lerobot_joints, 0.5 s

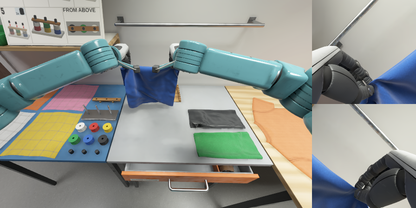R joints 99 25 -82 100 25 -80 77, 661 -71 1044, 50 -1 -87, 87 -1 50, 0, tips 16 43 122, 21 55 125, 5 53 124. L joints 91 33 -73 104 24 -76 68, 663 123 1043, 49 0 -87, -87 1 -49, 0, tips 16 -42 122, 21 -57 125, 4 -57 124. Torso joints 236. Base. Head 0 45. Camera 179 0 1292, 71 0 -71, 0 -100 0
{"right_j1.pos": 98.9, "right_j2.pos": 24.9, "right_j3.pos": -82.2, "right_j4.pos": 99.8, "right_j5.pos": 24.7, "right_j6.pos": -79.9, "right_j7.pos": 77.3, "right_grip.pos": 0, "right_thumb_x.pos": 15.8, "right_thumb_y.pos": 43.3, "right_thumb_z.pos": 122.5, "right_index_x.pos": 21.4, "right_index_y.pos": 55.0, "right_index_z.pos": 124.7, "right_middle_x.pos": 4.8, "right_middle_y.pos": 53.3, "right_middle_z.pos": 123.5, "left_j1.pos": 91.3, "left_j2.pos": 33.4, "left_j3.pos": -72.5, "left_j4.pos": 104.2, "left_j5.pos": 23.7, "left_j6.pos": -76.5, "left_j7.pos": 68.2, "left_grip.pos": 0, "left_thumb_x.pos": 16.4, "left_thumb_y.pos": -42.3, "left_thumb_z.pos": 122.4, "left_index_x.pos": 21.3, "left_index_y.pos": -56.9, "left_index_z.pos": 124.6, "left_middle_x.pos": 4.1, "left_middle_y.pos": -57.0, "left_middle_z.pos": 123.7, "t1.pos": 235.8, "forward.pos": 0.0, "left.pos": 0.0, "turn_left.pos": 0.0, "pan.pos": 0.1, "tilt.pos": 45.0}

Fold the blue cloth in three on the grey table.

{"right_j1.pos": 98.0, "right_j2.pos": 24.2, "right_j3.pos": -82.9, "right_j4.pos": 96.9, "right_j5.pos": 21.3, "right_j6.pos": -77.0, "right_j7.pos": 77.7, "right_grip.pos": 0, "right_thumb_x.pos": 16.8, "right_thumb_y.pos": 53.3, "right_thumb_z.pos": 118.6, "right_index_x.pos": 20.0, "right_index_y.pos": 47.4, "right_index_z.pos": 121.7, "right_middle_x.pos": 4.8, "right_middle_y.pos": 51.8, "right_middle_z.pos": 122.7, "left_j1.pos": 91.4, "left_j2.pos": 32.8, "left_j3.pos": -74.3, "left_j4.pos": 101.4, "left_j5.pos": 20.7, "left_j6.pos": -72.9, "left_j7.pos": 69.6, "left_grip.pos": 0, "left_thumb_x.pos": 16.5, "left_thumb_y.pos": -51.7, "left_thumb_z.pos": 118.8, "left_index_x.pos": 20.5, "left_index_y.pos": -49.2, "left_index_z.pos": 121.8, "left_middle_x.pos": 4.2, "left_middle_y.pos": -55.0, "left_middle_z.pos": 122.8, "t1.pos": 236.2, "forward.pos": 0.1, "left.pos": 0.0, "turn_left.pos": 0.0, "pan.pos": 0.1, "tilt.pos": 44.9}
